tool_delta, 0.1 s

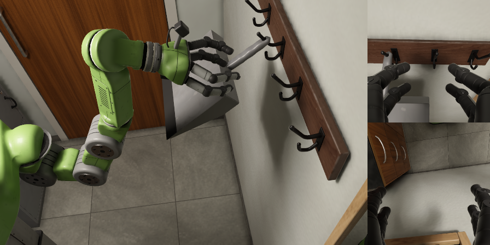R 103 1048 158, 0 100 0, 1 0 100, 126, tips 18 -74 147, 18 74 147, -18 74 147, -18 -74 147. L 39 530 544, 92 37 8, 9 0 -100, 58, tips 18 37 147, 18 -37 147, -18 -37 147, -18 37 147. Camera 2248, -8 79 61, 99 10 0

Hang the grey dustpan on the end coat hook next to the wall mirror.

R501500500 L499450510500499501501t500500500i500500500m500500500r500500500
